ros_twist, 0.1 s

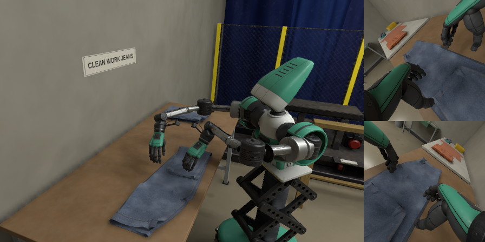R 619 -184 907, -11 7 -99, 53 85 0, 66, tips 15 6 124, 21 87 125, 4 87 125, -13 88 122, -27 90 109. L 487 -76 909, 6 -10 -99, -88 -47 -1, 65, tips 15 -7 124, 21 -87 125, 4 -87 125, -12 -87 122, -28 -90 109. Base. Camera 892 956 1620, -29 -87 -39, -95 30 4

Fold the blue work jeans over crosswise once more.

right_twist: {linear: {x: 0.000, y: 0.000, z: 0.000}, angular: {x: 0.00, y: 0.00, z: 0.00}}
right_gripper: {position: 0.066}
right_thumb: {thumb_x: 0.000, thumb_y: 0.000, thumb_z: 0.000}
right_index: {index_x: 0.000, index_y: 0.000, index_z: 0.000}
right_middle: {middle_x: 0.000, middle_y: 0.000, middle_z: 0.000}
right_ring: {ring_x: 0.000, ring_y: 0.000, ring_z: 0.000}
right_little: {little_x: 0.000, little_y: 0.000, little_z: 0.000}
left_twist: {linear: {x: 0.000, y: 0.000, z: 0.000}, angular: {x: 0.00, y: 0.00, z: 0.00}}
left_gripper: {position: 0.065}
left_thumb: {thumb_x: 0.000, thumb_y: 0.000, thumb_z: 0.000}
left_index: {index_x: 0.000, index_y: 0.000, index_z: 0.000}
left_middle: {middle_x: 0.000, middle_y: 0.000, middle_z: 0.000}
left_ring: {ring_x: 0.000, ring_y: 0.000, ring_z: 0.000}
left_little: {little_x: 0.000, little_y: 0.000, little_z: 0.000}
cmd_vel: {linear: {x: 0.147, y: 0.157}, angular: {z: -0.01}}
